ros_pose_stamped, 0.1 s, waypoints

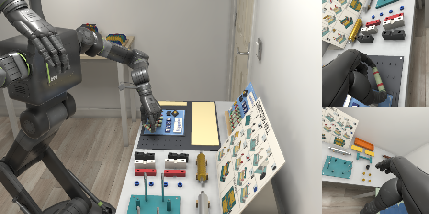R 425 -408 526, -1 0 -100, 100 0 -1, 96, tips 15 -12 123, 21 106 124, 4 106 125, -13 107 122, -28 104 102. L 392 146 55, -6 -5 -100, -86 50 2, 40, tips 15 -9 124, 15 -84 125, 6 -45 63, -10 -43 56, -22 -42 51. Base. Camera 1080 -1048 818, -42 80 -44, 89 45 -2
right_pose: {position: {x: 0.4254, y: -0.4079, z: 0.5261}, orientation: {x: -0.706, y: -0.708, z: 0.002, w: 0.002}}
right_gripper: {position: 0.0960}
right_thumb: {thumb_x: 0.0150, thumb_y: -0.0120, thumb_z: 0.1231}
right_index: {index_x: 0.0211, index_y: 0.1056, index_z: 0.1242}
right_middle: {middle_x: 0.0040, middle_y: 0.1063, middle_z: 0.1253}
right_ring: {ring_x: -0.0125, ring_y: 0.1067, ring_z: 0.1216}
right_little: {little_x: -0.0281, little_y: 0.1044, little_z: 0.1022}
left_pose: {position: {x: 0.3921, y: 0.1456, z: 0.0548}, orientation: {x: 0.498, y: -0.866, z: 0.008, w: 0.038}}
left_gripper: {position: 0.0402}
left_thumb: {thumb_x: 0.0147, thumb_y: -0.0091, thumb_z: 0.1244}
left_index: {index_x: 0.0150, index_y: -0.0836, index_z: 0.1252}
left_middle: {middle_x: 0.0063, middle_y: -0.0449, middle_z: 0.0631}
left_ring: {ring_x: -0.0099, ring_y: -0.0426, ring_z: 0.0559}
left_little: {little_x: -0.0219, little_y: -0.0420, little_z: 0.0510}
base: {forward: 0.0000, left: 0.0000, turn_left: 0.000}

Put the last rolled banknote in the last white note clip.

right_pose: {position: {x: 0.4255, y: -0.4080, z: 0.5261}, orientation: {x: -0.707, y: -0.707, z: 0.000, w: 0.000}}
left_pose: {position: {x: 0.3893, y: 0.1733, z: 0.0552}, orientation: {x: 0.635, y: -0.772, z: 0.006, w: 0.025}}
left_gripper: {position: 0.0253}
left_thumb: {thumb_x: 0.0170, thumb_y: -0.0397, thumb_z: 0.1193}
left_index: {index_x: 0.0179, index_y: -0.0531, index_z: 0.1193}
left_middle: {middle_x: 0.0064, middle_y: -0.0450, middle_z: 0.0631}
left_ring: {ring_x: -0.0101, ring_y: -0.0424, ring_z: 0.0559}
left_little: {little_x: -0.0214, little_y: -0.0415, little_z: 0.0514}
base: {forward: -0.0002, left: 0.0003, turn_left: 0.000}
